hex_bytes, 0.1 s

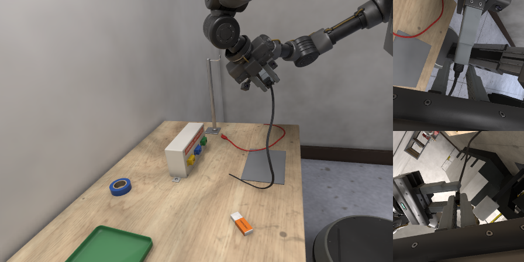R 186 183 685, -8 11 -99, 61 79 3, 8. L 181 182 659, 61 74 28, 79 -60 -13, 28. Camera 435, -5 42 91, 99 12 0

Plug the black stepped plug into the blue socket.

800800800800800800FF7800800800800800800FED
